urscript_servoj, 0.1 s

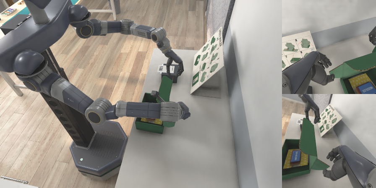R joints 8 73 -17 28 53 -89 -47, 657 -124 214, -24 12 -96, 57 82 -4, 37, tips 15 22 124, 21 73 126, 4 74 125, -13 71 122, -28 74 109. L joints 47 70 -76 81 69 -58 42, 612 163 215, -4 -46 -88, -100 -4 7, 28, tips 15 -25 125, 21 -69 125, 4 -69 125, -13 -69 122, -28 -72 109. Torso joints 632. Base. Camera 709 -662 973, -24 63 -74, 96 26 -8
servoj([0.1445, 1.2728, -0.3033, 0.4919, 0.9266, -1.5582, -0.8227]) # right
rq_move(158) # right
set_thumb([0.015, 0.022, 0.124]) # right
set_index([0.021, 0.073, 0.126]) # right
set_middle([0.004, 0.074, 0.125]) # right
set_ring([-0.013, 0.071, 0.122]) # right
set_little([-0.028, 0.074, 0.109]) # right
servoj([0.8240, 1.2150, -1.3291, 1.4207, 1.1979, -1.0147, 0.7342]) # left
rq_move(180) # left
set_thumb([0.015, -0.025, 0.125]) # left
set_index([0.021, -0.069, 0.125]) # left
set_middle([0.004, -0.069, 0.125]) # left
set_ring([-0.013, -0.069, 0.122]) # left
set_little([-0.028, -0.072, 0.109]) # left
set_torso([0.632])
set_base([0.000, 0.000, 0.0000])

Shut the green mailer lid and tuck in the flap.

servoj([0.1436, 1.2475, -0.3018, 0.4970, 0.9249, -1.5495, -0.8275]) # right
rq_move(181) # right
set_thumb([0.015, 0.025, 0.124]) # right
set_index([0.021, 0.068, 0.126]) # right
set_middle([0.004, 0.070, 0.125]) # right
set_ring([-0.013, 0.069, 0.121]) # right
set_little([-0.028, 0.071, 0.109]) # right
servoj([0.8123, 1.1927, -1.3418, 1.4154, 1.1738, -0.9999, 0.7449]) # left
rq_move(182) # left
set_thumb([0.015, -0.025, 0.124]) # left
set_index([0.021, -0.068, 0.125]) # left
set_middle([0.004, -0.068, 0.125]) # left
set_little([-0.028, -0.071, 0.109]) # left
set_base([0.000, 0.000, -0.0004])
